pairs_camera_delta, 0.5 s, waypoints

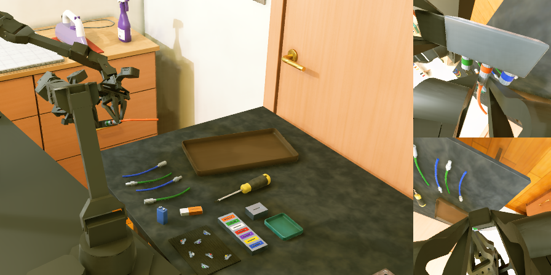R -345 -40 1661, 49 57 66, -85 13 52, 28. L -272 -57 1705, 32 90 -29, 47 12 88, 13. Camera 1751, 2 -87 -49

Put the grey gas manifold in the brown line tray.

R: position x=+0 y=+0 z=+0 grip=-11 | L: position x=-1 y=+0 z=-2 rotation rx=+15.6 ry=-1.0 rz=-8.2 grip=-10
